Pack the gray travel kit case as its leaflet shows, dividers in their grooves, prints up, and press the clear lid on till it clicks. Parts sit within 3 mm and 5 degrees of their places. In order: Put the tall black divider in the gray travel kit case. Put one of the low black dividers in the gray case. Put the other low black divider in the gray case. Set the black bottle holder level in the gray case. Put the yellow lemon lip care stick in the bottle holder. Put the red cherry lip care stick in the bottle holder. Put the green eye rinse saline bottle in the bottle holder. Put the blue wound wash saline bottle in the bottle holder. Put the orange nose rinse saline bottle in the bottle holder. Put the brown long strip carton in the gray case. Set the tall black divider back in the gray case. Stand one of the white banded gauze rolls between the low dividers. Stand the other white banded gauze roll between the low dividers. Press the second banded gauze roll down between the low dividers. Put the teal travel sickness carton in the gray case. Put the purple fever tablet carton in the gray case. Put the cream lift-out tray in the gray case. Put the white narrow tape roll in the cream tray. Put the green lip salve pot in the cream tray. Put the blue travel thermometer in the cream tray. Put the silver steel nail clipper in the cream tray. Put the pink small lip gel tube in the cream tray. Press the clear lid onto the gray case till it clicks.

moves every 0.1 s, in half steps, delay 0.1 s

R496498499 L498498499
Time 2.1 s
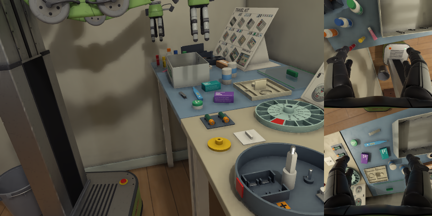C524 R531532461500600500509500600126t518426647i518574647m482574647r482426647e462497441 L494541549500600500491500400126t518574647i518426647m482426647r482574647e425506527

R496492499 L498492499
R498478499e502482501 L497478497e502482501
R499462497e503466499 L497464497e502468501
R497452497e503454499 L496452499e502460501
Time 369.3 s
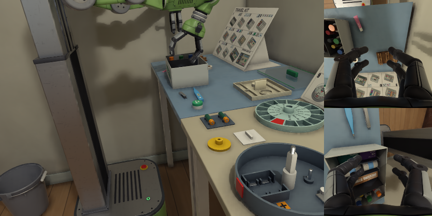C524 R517555489453588497412453496073t518455647i518544647m482544647r482455647e476489461 L519539581500600499495501600045t519530647i518470646m482469646r482531647e451498553

R542498472498548485500t500512500i500488500m500488500r500512500
R561498460499552483500t500512500i500488500m500488500r500512500
R578498452496552483500t500512500i500488500m500488500r500512500
R587498449494550484500t500512500i500488500m500488500r500513500
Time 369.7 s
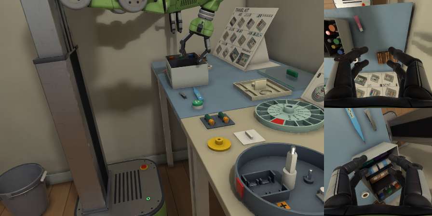C524 R528555483465593510411464529044t518470647i518530647m482531647r482469647e475495456 L519539581500600499495501600045t519530647i518470646m482469646r482531647e451498553

R593498447492546486500t500504499i500494499m500494499r500507499e542506486 Le502498501
R593498447492544486500t500514495i500480493m500480493r500521493
R591498446492544486500t500502500i500498500m500497500r500503500
R591498446490544486500t500509498i500488497m500488497r500512496
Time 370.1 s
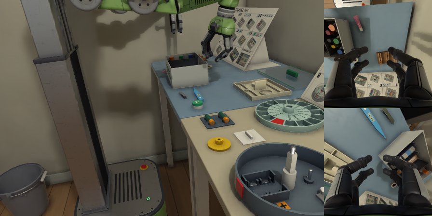C524 R549555472478596515424474560015t518483644i518515644m482515644r482485644e485498453 L519539581500600499495501600045t519530647i518470646m482469646r482531647e451498553

R590498448489544488500t500496502i500507503m500506503r500493503
R592498449489546488500m500505502
R590504451486548489500t500495502
R584512454484552488500
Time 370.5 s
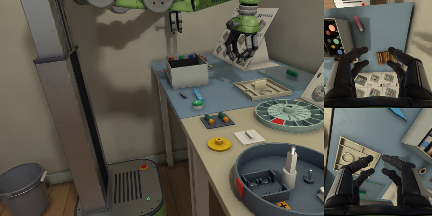C524 R570556460490599512447484584021t518481646i518518646m482518646r482482646e497498450 L519539581500600499495501600045t519530647i518470646m482469646r482531647e450498553

R566526464483552489500
R548538473484548492500
R529534485488538492500
R514522492492524495500
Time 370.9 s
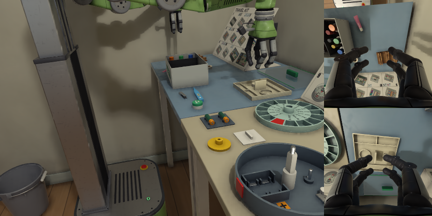C524 R583562453498600503481497598024t518480647i518520646m482519646r482480647e507497449 L519539581500600499495501600045t519530647i518470646m482469646r482531647e450498553

R504510498495512497500
hold
hold
hold
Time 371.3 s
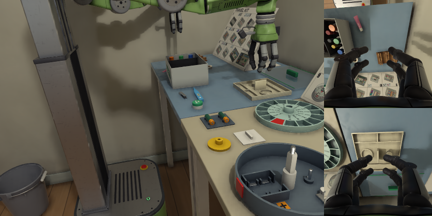C524 R585564452500600500489500599024t518480647i518520646m482519646r482480647e508498449 L519539581500600499495501600045t519530647i518470646m482469646r482531647e450498553

hold
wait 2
R497522501
R499544502
R499550502
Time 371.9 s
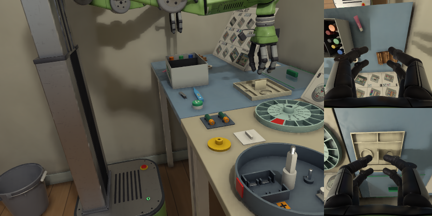C524 R585568452500600500489500599024t518480647i518520646m482519646r482480647e508499450 L519539581500600499495501600045t519530647i518470646m482469646r482531647e450498553

R499546502
R497538501
R497528501
R498514499
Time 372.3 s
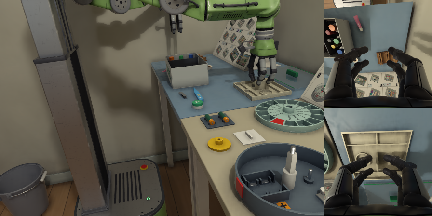C524 R585578452499600500489500599024t518480647i518520646m482519646r482480647e509500450 L519539581500600499495501600045t519530647i518470646m482469646r482531647e450498553

hold
hold
hold
Rt500505500i500496500m500496500r500505500
hold
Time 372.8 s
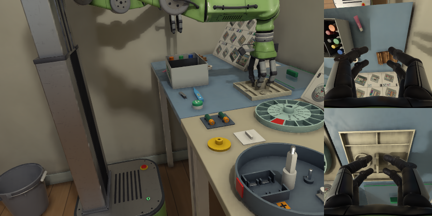C524 R585579452500600500489500599024t518480647i518520646m482519646r482480647e509500450 L519539581500600499495501600045t519530647i518470646m482469646r482531647e450498553

Rt500505500i500496500m500495500r500505500
Rt500505500i500496500m500495500r500505500
Rt500505500i500496500m500495500r500505500
Rt500505500i500496500m500495500r500505500
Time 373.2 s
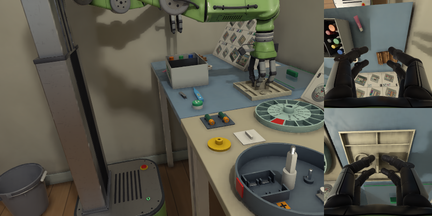C524 R585579452500600500489500599012t518487647i518515646m482514647r482486647e509500450 L519539581500600499495501600045t519530647i518470646m482469646r482531647e450498553

Rt500505500i500496500m500495500r500505500
Rt500500499i500496500m500495500r500505500
Rt500499500i500496500m500499500r500506500
Ri500495500m500500499r500501499
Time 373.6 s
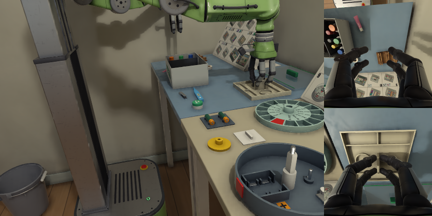C524 R585579452500600500489500599005t518490647i518511647m482510647r482491647e509500450 L519539581500600499495501600045t519530647i518470646m482469646r482531647e450498553

Rt500505499i500495498m500493497r500507497
Rt500511495i500487493m500484493r500515492
Rt500516492i500479488m500477488r500523487
Ri500479488m500477488r500524487
hold
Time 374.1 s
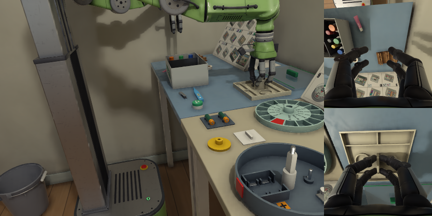C524 R585579452500600500489500599000t518492646i518509646m482508646r482492646e509500450 L519539581500600499495501600045t519530647i518470646m482469646r482531647e450498553

Ri500480489
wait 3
R497496501
hold
hold
R494468501
R490438505
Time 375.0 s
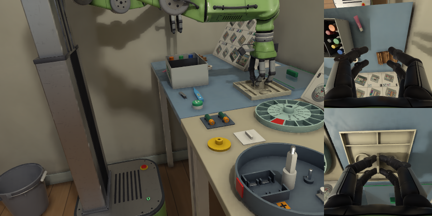C524 R585578453500600500489500599000t518492646i518508646m482508646r482492646e509500450 L519539581500600499495501600045t519530647i518470646m482469646r482531647e450498553

R486414510
R478402517499502502500
R467402526
R453414537
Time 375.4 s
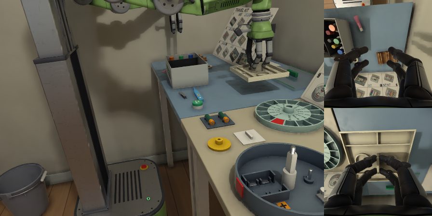C524 R581560455500600500490500599000t518492646i518508646m482508646r482492646e505500451 L519539581500600499495501600045t519530647i518470646m482469646r482531647e450498553

R437440550500502504500
R424464560
R416484565
R415494567e442512520
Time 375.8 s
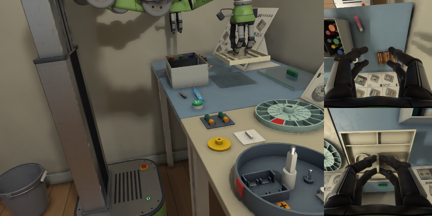C524 R568549466500600500491500600000t518492646i518508646m482508646r482492646e495501454 L519539581500600499495501600045t519530647i518470646m482469646r482531647e450498553

R414498568501502506500e443510518
R414498568e445510515 Le503508502
R415500567e446512513
R415500567i500481491m500477488e450510511
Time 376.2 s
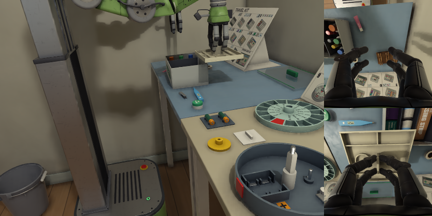C524 R549549481498600500491500600000t518492646i518508646m482508646r482492646e481504458 L519539581500600499495501600045t519530647i518470646m482469646r482531647e451498553

R415500567500502504500e453508510
R413502566e457508508
R417506563e461510506
R426512557501502503500
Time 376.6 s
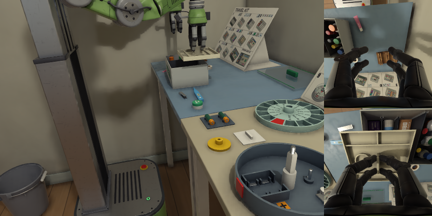C524 R531549495497600499492501600000t518492646i518509646m482508646r482492646e469506460 L519539581500600499495501600045t519530647i518470646m482469646r482531647e451498553

R444516543
R465516525502502504500
R484510511
hold
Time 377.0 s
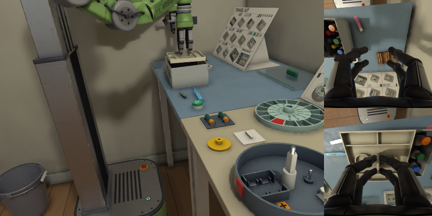C524 R521553503495600499494500600000t518492646i518509646m482508646r482492646e464510460 L519539581500600499495501600045t519530647i518470646m482469646r482531647e451498553

hold
hold
hold
hold
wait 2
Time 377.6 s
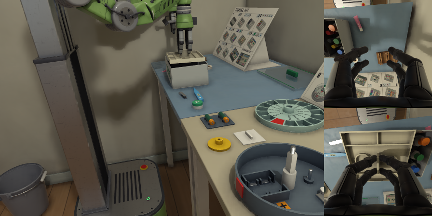C524 R521553504495600500494500600000t518492646i518509646m482508646r482492646e464510460 L519539581500600499495501600045t519530647i518470646m482469646r482531647e451498553

hold
R498500499
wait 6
R499510497
R500518496m500476487
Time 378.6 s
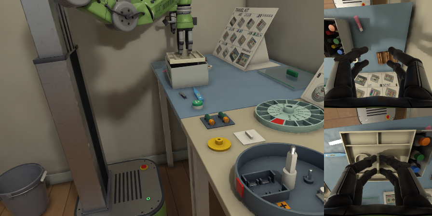C524 R521553504495600500494500600000t518492646i518509646m482508646r482492646e464510460 L519539581500600499495501600045t519530647i518470646m482469646r482531647e451498553

R503514492
R505504492
R504500493
R499500497498498499500
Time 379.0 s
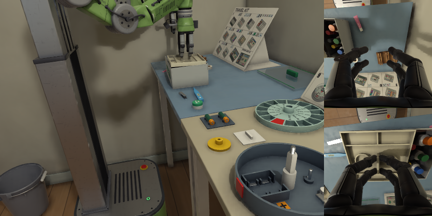C524 R522556502495600500494500600000t518492646i518509646m482508646r482492646e464512460 L519539581500600499495501600045t519530647i518470646m482469646r482531647e451498553

R498504499
R497512498
R495518497502500494500
R494520498502500489500
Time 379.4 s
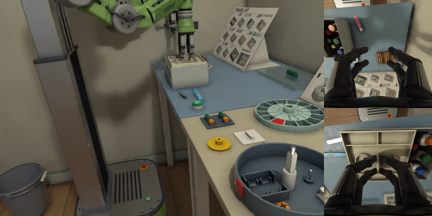C524 R522558502495600499493501600000t518492646i518509646m482508646r482492646e464512460 L519539581500600499495501600045t519530647i518470646m482469646r482531647e451498553

R494528498501500491500
R496536500
R498532499
R498522499
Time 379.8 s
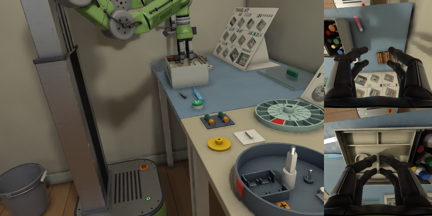C524 R522564502500600500493500600000t518492646i518509646m482508646r482492646e460517458 L519539581500600499495501600045t519530647i518470646m482469646r482531647e451498553

R498512499
hold
hold
Rt500511495i500486494m500481491r500518492
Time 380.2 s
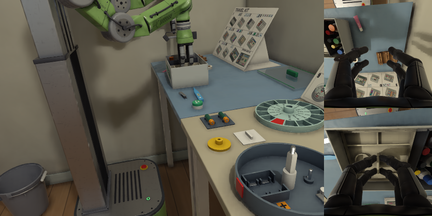C524 R522568502500600500493500600000t518492646i518509646m482508646r482492646e460518458 L519539581500600499495501600045t519530647i518470646m482469646r482531647e451498553

Rt500504498i500495498m500493497r500506497
Rt500499500i500501500m500501500r500499500
Rt500499500i500501500m500501500
Rt500498500i500502500m500502500r500499500
Rt500498500i500502500m500502500r500498500
Rt500494500i500506500m500506500r500493500
Rt500494500i500506500m500506500r500492499
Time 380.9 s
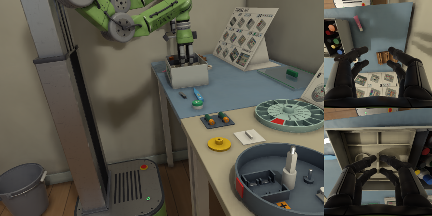C524 R522567502501600500493500600006t518489646i518511646m482511646r482489647e460518458 L519539581500600499495501600045t519530647i518470646m482469646r482531647e451498553

Rt500495500m500505500r500494500
Rt500497500m500503500r500497500
hold
Ri500501500
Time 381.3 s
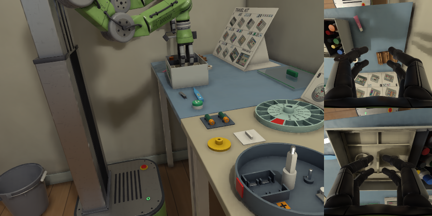C524 R522567502501600500493500600019t518482646i518517646m482518647r482482647e460518458 L519539581500600499495501600045t519530647i518470646m482469646r482531647e451498553

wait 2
R498498499
R498488499
R498474499
R498458499
R498450499
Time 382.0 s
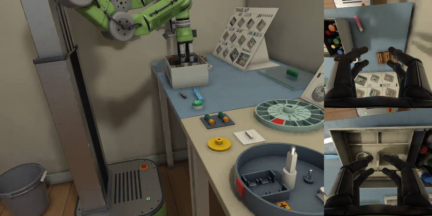C524 R522565503501600500493500600020t518482646i518518646m482518647r482482647e460517458 L519539581500600499495501600045t519530647i518470646m482469646r482531647e451498553

R498456499
R498468499
R498482499
hold
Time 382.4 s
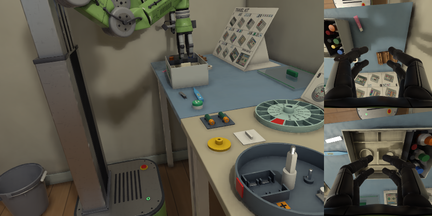C524 R522556502501600500493500600020t518482646i518518646m482518647r482482647e461514458 L519539581500600499495501600045t519530647i518470646m482469646r482531647e451498553

hold
hold
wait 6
R504492467 L519498477500510500500t500503500i500497500m500498500r500502500
R511486434 L541498455500520500500
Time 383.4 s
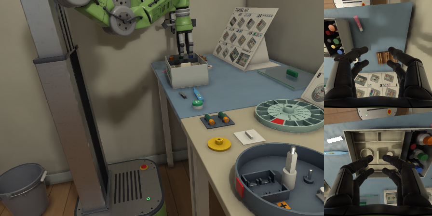C524 R522555503501600500493500600020t518482646i518518646m482518647r482482647e461513459 L519539581500600499495501600045t519530647i518470646m482469646r482531647e451498553

R517482409 L556498438501522498500
R520480397 L562498428501522498500
R520478394 L567498424500522500500
R523478394 L568500427500522500500
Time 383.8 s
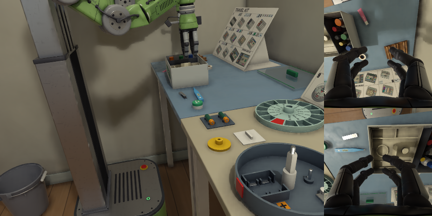C524 R525551485501600500493500600020t518482646i518518646m482518647r482482647e458511453 L530539569500600500510500600050t519533647i518467646m482467646r482533647e458497552

R524480395 L567504429499520497500
R526478396 L563514431499520497500
R529478398 L551542442499518497500
R534480398 L538568458499514497500
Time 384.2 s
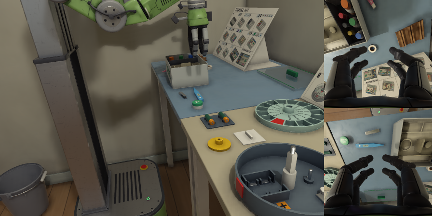C524 R531547462501600501493499600020t518482646i518518646m482518647r482482647e458507450 L545541554499600500526500597050t519533647i518467646m482467646r482533647e471496548

R530480396 L525586471499512497500
R521478397 L516592482499510497500
R511476400 L509586489499506497500e503542495
R506478409e517464480 L505574492499506497500e500530500
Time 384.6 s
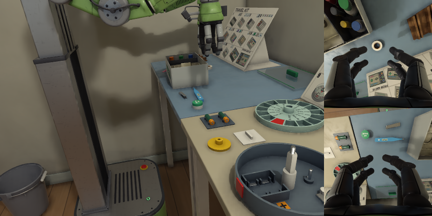C524 R538543440500600501493499600020t518482646i518518646m482518647r482482647e464503446 L552558546499600500535500594050t519533647i518467646m482467646r482533647e476503546

R500484433499500502500e512472484 L503552495e501524498
R498488458 L501530498500502496500e500514500
R498496480 L497516501
L499502502
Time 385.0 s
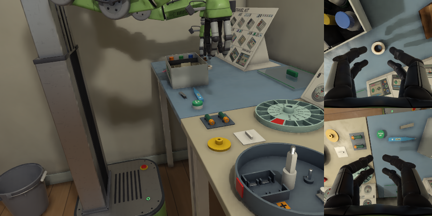C524 R538540425499600501493499600020t518482646i518518646m482518647r482482647e467498443 L554570545499600500538500593050t519533647i518467646m482467646r482533647e477508545

hold
hold
hold
hold
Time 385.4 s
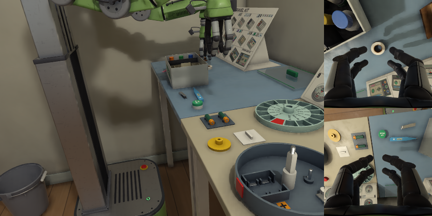C524 R539539424500600500493500600020t518482646i518518646m482518647r482482647e467498442 L554571545500600500538500593050t519533647i518467646m482467646r482533647e476508545

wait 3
R496498502
L499500502
hold
R499498502
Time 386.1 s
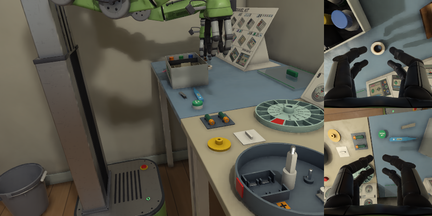C524 R538539425500600500493500600020t518482646i518518646m482518647r482482647e467498443 L554571545500600500538500593050t519533647i518467646m482467646r482533647e476508545

L497498501
hold
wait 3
L497520501
L497540501499500502500
